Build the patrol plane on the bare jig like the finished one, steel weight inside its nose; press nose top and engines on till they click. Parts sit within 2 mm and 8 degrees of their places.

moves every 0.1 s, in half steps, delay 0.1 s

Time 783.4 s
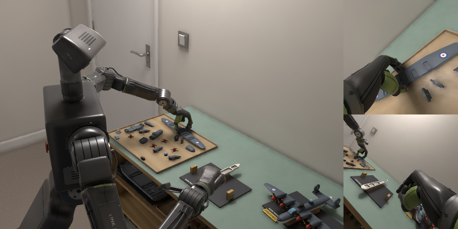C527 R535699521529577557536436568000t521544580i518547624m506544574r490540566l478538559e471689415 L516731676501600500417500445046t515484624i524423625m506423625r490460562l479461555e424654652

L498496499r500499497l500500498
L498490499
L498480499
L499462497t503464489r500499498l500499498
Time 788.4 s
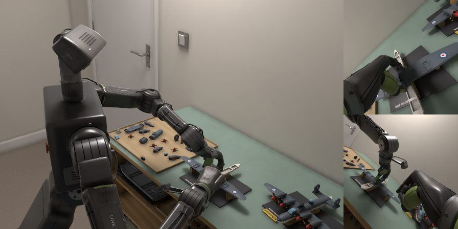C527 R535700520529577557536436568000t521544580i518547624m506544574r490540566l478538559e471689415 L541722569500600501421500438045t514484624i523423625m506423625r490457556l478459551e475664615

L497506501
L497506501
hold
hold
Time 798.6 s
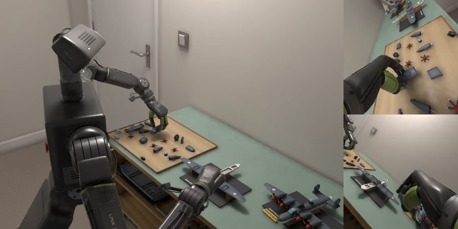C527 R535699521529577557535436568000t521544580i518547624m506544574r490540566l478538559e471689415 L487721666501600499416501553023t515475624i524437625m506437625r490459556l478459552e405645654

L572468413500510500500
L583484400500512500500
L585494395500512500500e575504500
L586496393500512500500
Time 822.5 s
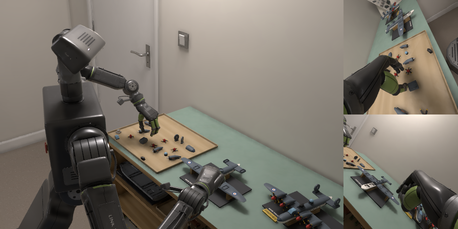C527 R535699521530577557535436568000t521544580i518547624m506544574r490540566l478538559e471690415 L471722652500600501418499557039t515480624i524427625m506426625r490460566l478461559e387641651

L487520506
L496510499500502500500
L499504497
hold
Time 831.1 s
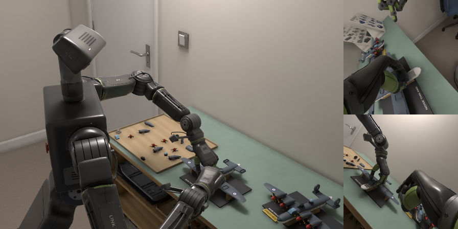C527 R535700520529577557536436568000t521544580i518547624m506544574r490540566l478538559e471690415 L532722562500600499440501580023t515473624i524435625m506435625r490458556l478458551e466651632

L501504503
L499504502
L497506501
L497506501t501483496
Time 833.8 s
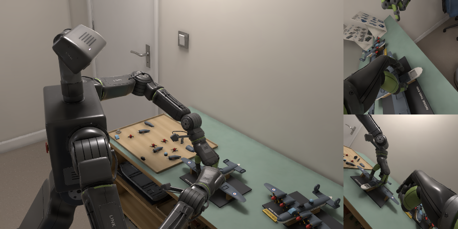C527 R535700520529577557536436568000t521544580i518547624m506544574r490540566l478538559e471690415 L532719562500600498439502579036t515479625i524428626m506427626r490460566l478460559e465650633

L498480499
hold
hold
hold
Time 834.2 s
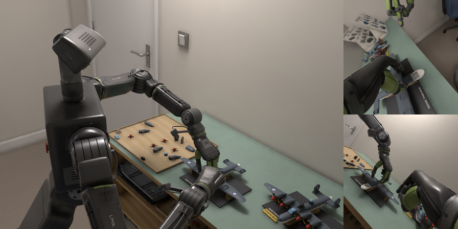C527 R535700520529577557536436568000t521544580i518547624m506544574r490540566l478538559e471690415 L532716562500600498439501579036t515479625i524428626m506427626r490460566l479460559e465649633

Lt500501500i500498500m500501499
L497498501t500508501i499490502m499510495
Lt500520501i496478501m499525477
Lt500528499i495473498m499525462
Lt500525497i496478496m499515462
Li497487497m501506473
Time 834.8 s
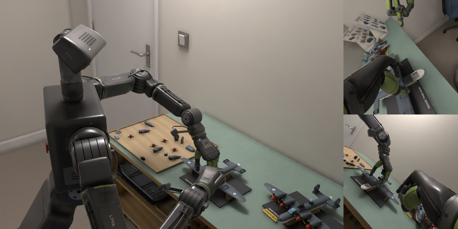C527 R535700520529577557536436568000t521544580i518547624m506544574r490540566l478538559e471690415 L532716562500600498439501579053t515497626i521407627m505451602r490460566l479460559e465649633

Li496495499m501501489
Lm501501494
Lt500501500
hold
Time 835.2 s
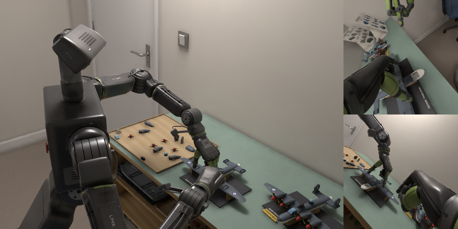C527 R535700520529577557536436568000t521544580i518547624m506544574r490540566l478538559e471690415 L532716562500600498439501579071t515512623i516395624m506456575r490460566l479460559e465649633

Lt500496502i499502501
L497494501t500483501i499512501e503492499
L497490501t500484501i500512501
L498484499t500489500i500513500
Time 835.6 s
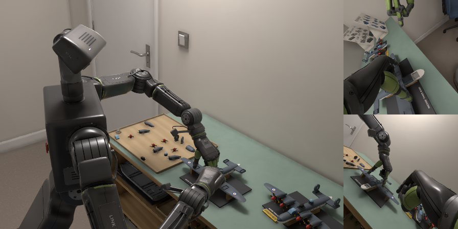C527 R535699520529577557536436568000t521544580i518547624m506544574r490540566l478538559e471689415 L532716562500600498439501579059t514504625i515404626m507457574r490460566l479460559e465648633

L498482499i500511500
L493484508t500498498i500512500
L483490517500498500500t500490500i500512500
L467496537500496500500t500488500i500512500
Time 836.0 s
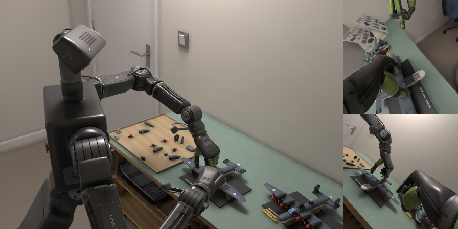C527 R535700520529577557536436568000t521544580i518547624m506544574r490540566l478538559e471689415 L532713563500600498439501579042t515495624i515419625m507457574r490460566l479460559e464646635

L450498554500496500500t500489500i500512500
L433498573500494500500t500491500i500511500e423494553
L422498586500494500500t500491500i500506500e405490557
L416498595500492500500t500490500i500504500e391488554
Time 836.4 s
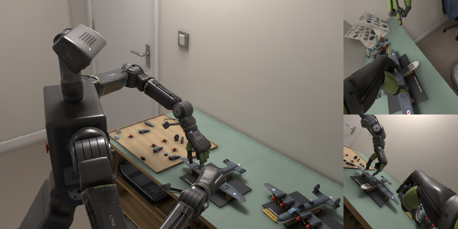C527 R535700520529577557536436568000t521544580i518547624m506544574r490540566l478538559e471690415 L521713576500600498436502576021t515481625i515433626m507457574r490460566l479460559e448645646

L414498596500492500500t501500500i500503500l500501500
L415498594499494502500t501496499i501508498m500500499r500500499
L415500594501494503500t500498500i500501500m499500500r499500500
L415498594502492501500t500492499i501505499m500500499r500500499
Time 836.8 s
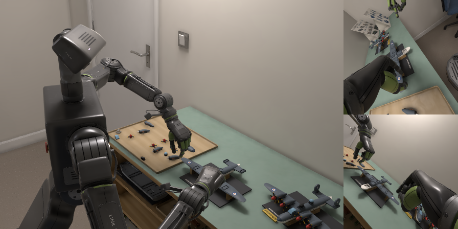C527 R535699520529577557535436568000t521544580i518547624m506544574r490540566l478538559e471690415 L503713597500600498432502573012t515475624i516439625m507457574r490460566l479461559e422644654

L415498594502492501500t499500500i499497501m499500500
L415500594499492502500t500498500m500500501r501500500
L416498595499492502500m500500501r500500501
L416498595502492501500i500498500
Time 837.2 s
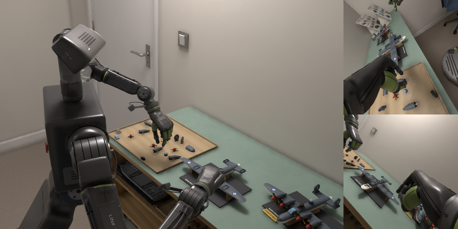C527 R535699521529577557535436568000t521544580i518547624m506544574r490540566l478538559e471690415 L485713618501600498427502569010t515472624i515437625m506457574r490460566l479461559e396642653

L416498595502494501500
L416498595502494501500
Re500500500 L416498595502492501500e431496473
L417500593501492503500e439500474
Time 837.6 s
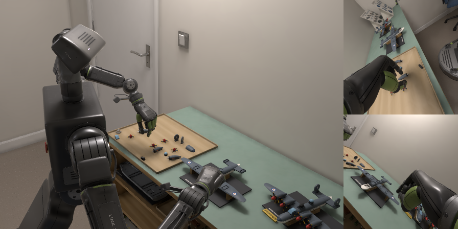C527 R535699521529577557535436568000t521544580i518547624m506544574r490540566l478538559e471690415 L467713639501600499424501564010t515471624i515436625m506457574r490460566l479461559e379639647

L417500593499494502500e453500478
L415506594500494500500e464500481
L417512593502492501500e475500487
L424524585501492503500e491502497
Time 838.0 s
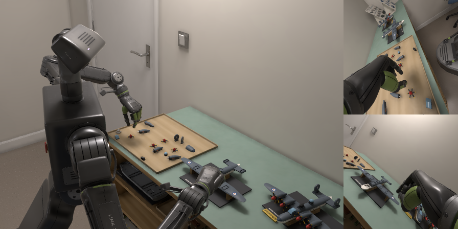C527 R535699521529577557535436568000t521544580i518547624m506544574r490540566l478538559e471690415 L449714660501600499420501560010t515471624i515436625m506457574r490460566l479461559e371639643

L433536573501494503500e505504504
Re500502500 L450542556e512508507
L467540537502498501500
L484528520
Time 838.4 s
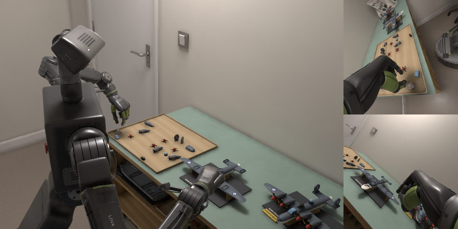C527 R535699521530577557535436568000t521544580i518547624m506544574r490540566l478538559e471690415 L437722675500600499418501557010t515471624i515436625m506457574r490460566l479461559e373641644

L494518506
L500508500
hold
hold
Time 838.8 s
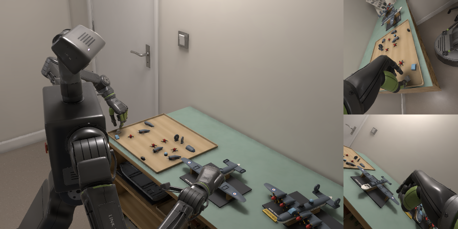C527 R535699521530577557535436568000t521544580i518547624m506544574r490540566l478538559e471690415 L435725676500600499418501557010t515471624i515436625m506457574r490460566l479461559e374641645

hold
hold
L501498496
L502498494
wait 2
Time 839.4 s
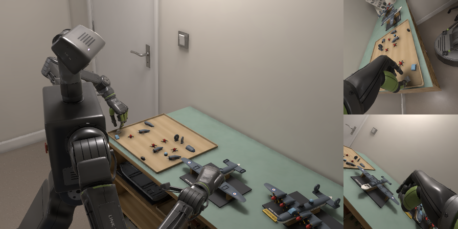C527 R535699521530577557535436568000t521544580i518547624m506544574r490540566l478538559e471690415 L435726676500600500418500557010t515471624i515436625m506457574r490460566l479461559e374641645

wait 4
L501500498
L501504498
L500510500
L500514500
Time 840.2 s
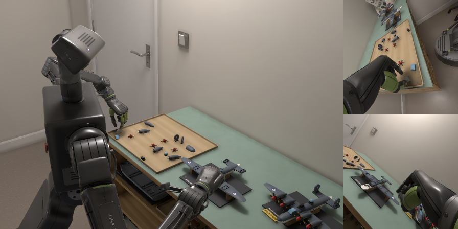C527 R535699521530577557535436568000t521544580i518547624m506544574r490540566l478538559e471690415 L436727676500600500418500557010t515471624i515436625m506457574r490460566l479461559e374641645

L500518500
L501518498
L501512498
L501506498
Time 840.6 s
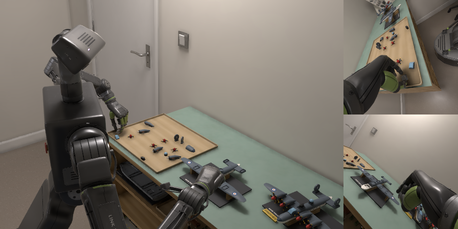C527 R535699521530577557535436568000t521544580i518547624m506544574r490540566l478538559e471690415 L436731676500600499418501557010t515471624i515436625m506457574r490460566l479461559e377642646

hold
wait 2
Lt500495500i500505500
hold
Li501505500
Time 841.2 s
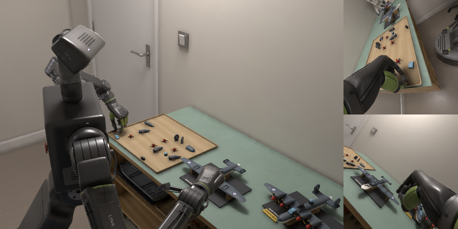C527 R535699521530577557535436568000t521544580i518547624m506544574r490540566l478538559e471690415 L436731676500600500418500557006t515469624i515438626m506457574r490460566l479461559e377642647

Lt500496500i501505500
Lt500496500i501505500
Lt500498499i500502499
Lt501494498i501506497m500500498r500500498l500499499
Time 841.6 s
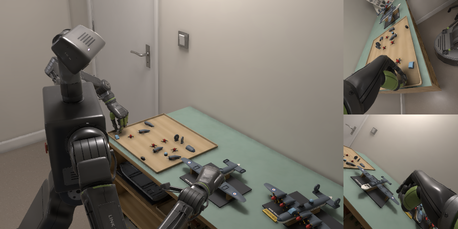C527 R535699521530577557535436568000t521544580i518547624m506544574r490540566l478538559e471690415 L436731676500600500418500557002t515466625i516442626m506457574r490460566l479461559e377642647

Lt501490496i501510496m500500497r500500497l501500497
Lt501489496m500500497r500500497l501500497
Li502510497m500500497r500500497l501499497
Lt501490497m500500497r500500497l501500498
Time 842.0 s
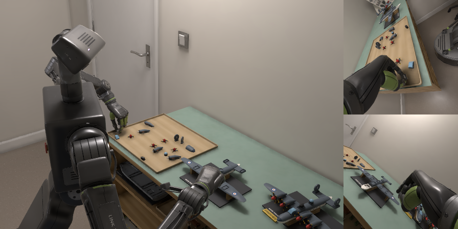C527 R535699521530577557535436568000t521544580i518547624m506544574r490540566l478538559e471690415 L436732676500600500418500557000t515465624i516442625m506456572r490460564l479461557e377642647

Li502511496m500500497r500500497l500500498
Lm500500497r500500497l500500498
L499494497
L501486498m500500497r500499497l500499498
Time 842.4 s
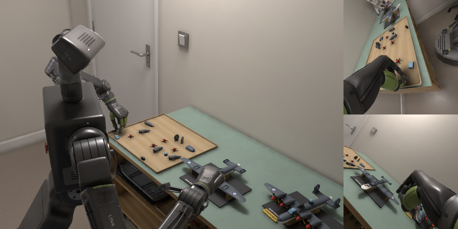C527 R535699521530577557535436568000t521544580i518547624m506544574r490540566l478538559e471690415 L436731676500600500418500557000t515465624i516443625m506456568r490460560l479460554e377642646

L501474496
L505458493m500500497
L511444481m500500497r499499499l500499499
L526440465500502500500
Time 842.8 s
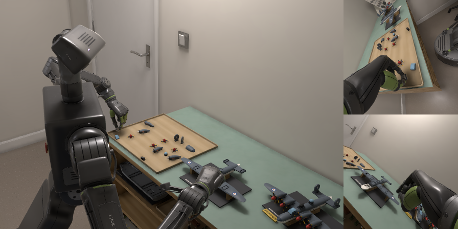C527 R535699521530577557535436568000t521544580i518547624m506544574r490540566l478538559e471690415 L436725676500600500418500557000t515465624i516443625m506456565r490459557l479460552e373640644

L541446445498504499500
L559460426498506499500m500499499r500499499l500499499
L571476409501506498500
L576490402501506498500
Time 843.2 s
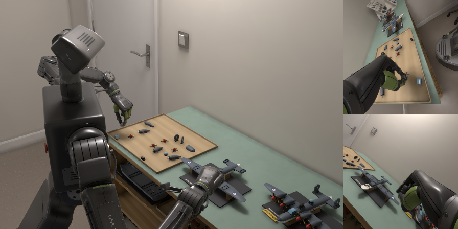C527 R535699521530577557535436568000t521544580i518547624m506544574r490540566l478538559e471690415 L446715663500600500419501559001t515465624i516443625m507455563r490458556l478458551e371639643

L577496398500508500500
L580498397498508499500
L578498396499508497500
L577498398501506498500
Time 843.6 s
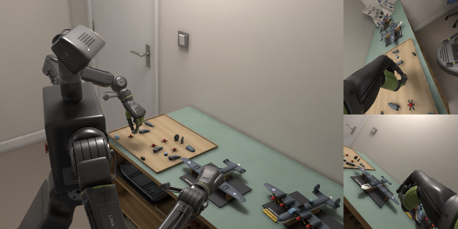C527 R535699521530577557535436568000t521544580i518547624m506544574r490540566l478538559e471690415 L463715641501600499423501564001t515465624i516443625m507455562r490458556l478458551e379639647

L577496398501506498500
L577496398498508499500
L577496398498508499500e593516525
L577498398501506498500e603512521
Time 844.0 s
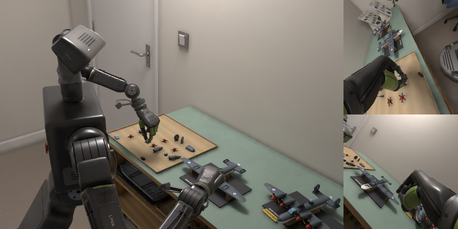C527 R535699521530577557535436568000t521544580i518547624m506544574r490540566l478538559e471690415 L479715619501600499427501568001t515465624i516443625m507455562r490458556l478458551e396642653

L577498398501506498500e615508512
L576498398500506500500
L576498398498506499500
L576498398499506497500
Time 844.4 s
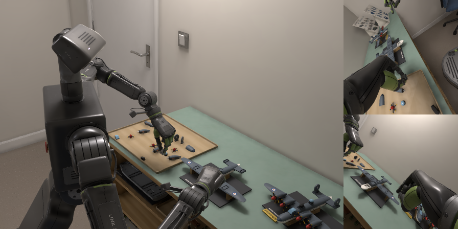C527 R535700521529577557536436568000t521544580i518547624m506544574r490540566l478538559e471689415 L496715597501600500430501572001t515465624i516443625m507455562r490458556l478458551e422645654

L575498400501508498500
L575496400501508498500e623506460
L574496401501506498500
L571496405499506497500
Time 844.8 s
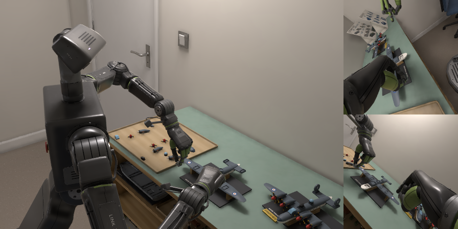C527 R535700521529577557536436568000t521544580i518547624m506544574r490540566l478538559e471690415 L512715575501600500434501575001t515465624i516443625m507455562r490458556l478458551e448647645

L560500417499506497500
L547506436
L530512458501502498500
L514520480
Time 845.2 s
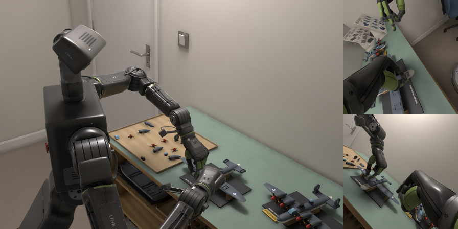C527 R535700520529577557536436568000t521544580i518547624m506544574r490540566l478538559e471690415 L524715560502600499437502577001t515465624i516443625m507455562r490458556l478458551e461649637

L505520493
L500514500
L497506501
hold
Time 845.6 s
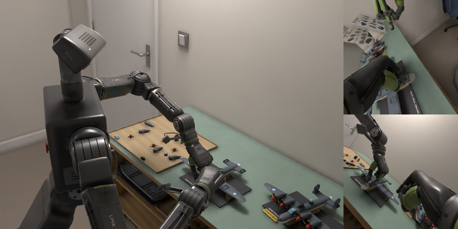C527 R535700520529577557536436568000t521544580i518547624m506544574r490540566l478538559e471690415 L526720557502600500437502578001t515465624i516443625m507455562r490458556l478458551e464652633

hold
L497498501
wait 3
L497498503
Lt502490497r500499500
L495498502
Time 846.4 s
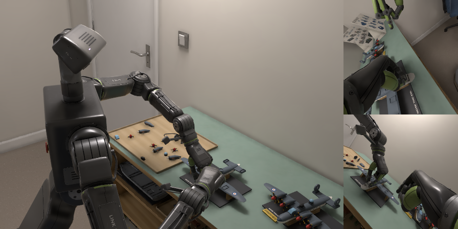C527 R535700520529577557536436568000t521544580i518547624m506544574r490540566l478538559e471690415 L526720557502600500437502578001t515465624i516443625m507455562r490458556l478458551e464652634

hold
hold
hold
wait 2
L500500500498502499500
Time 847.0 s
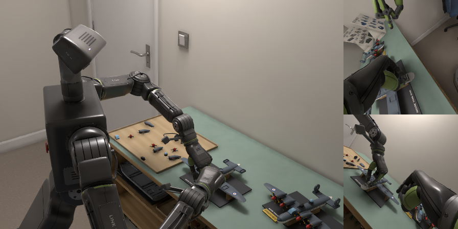C527 R535700520529577557536436568000t521544580i518547624m506544574r490540566l478538559e471690415 L526720557502600500437502578001t516465624i516443625m507455562r490457556l478458551e463652634

L500502500496502499500
L499504502
L497504501498500499500
L497504501
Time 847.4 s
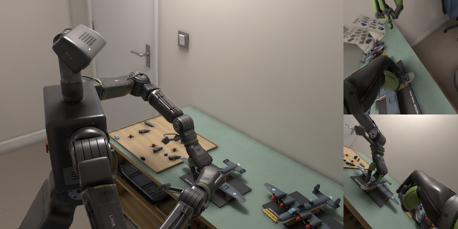C527 R535700520529577557536436568000t521544580i518547624m506544574r490540566l478538559e471690415 L526721557503600498438503578001t516465624i516443625m507455562r490457556l478458551e463653634

L497506501
L497506501
L498506499
L498506499e503498499
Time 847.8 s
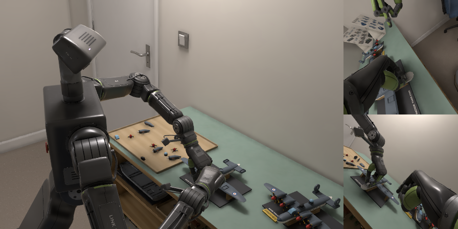C527 R535700520529577557536436568000t521544580i518547624m506544574r490540566l478538559e471690415 L526723557503600498438504578001t516465624i516443625m507455562r490457556l478458551e463654634

L497506501
hold
hold
hold
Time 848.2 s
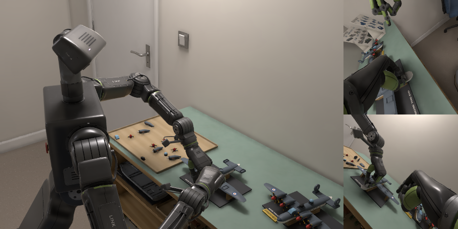C527 R535699520529577557536436568000t521544580i518547624m506544574r490540566l478538559e471690415 L526724557503600498438504578001t516465624i516443625m507455562r490457556l478458551e463654634

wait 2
Lt501495499i501505499
Lt501500500i500501500
Lt500502500i500498500
Lt500504500i500496500
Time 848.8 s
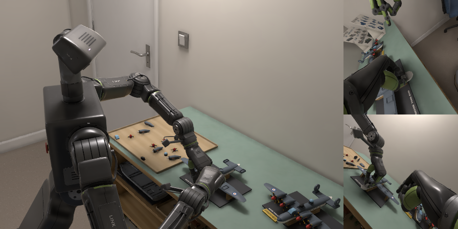C527 R535700520529577557536436568000t521544580i518547624m506544574r490540566l478538559e471690415 L526724557503600497438504578003t516467624i517442625m507455562r490457556l478458551e463654634

Lt499510500i499488500m500500502r500501502l500501501
Lt499511500i498484500m500503504r500502504l501503503
L498498499t499508500i498489500m500500506r500501503l500501504
Li500496500m500500506r500501506l500501503
